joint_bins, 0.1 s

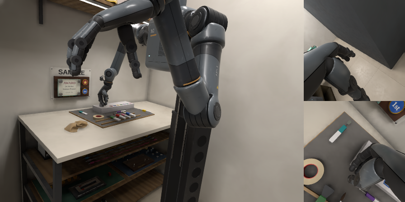R joints 12 112 -88 99 -54 7 -152, 223 -552 95, -17 40 -90, 45 -78 -43, 8, tips 17 35 123, 25 60 124, 6 60 124, -13 41 66. L joints 6 19 22 144 29 -115 5, 422 358 384, 1 0 -100, -100 0 -1, 96, tips 17 13 122, 29 -106 123, 6 -107 125, -18 -107 121. Torso joints 806. Base. Camera 502 704 402, -46 -87 -20, -89 44 11

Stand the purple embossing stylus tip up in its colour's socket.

125 129 130 128 122 125 134 0 128 127 128 128 128 128 128 128 128 128 128 128 128 128 128 127 128 128 128 255 128 128 128 128 128 128 128 128 128 128 128 128 128 128 128 128
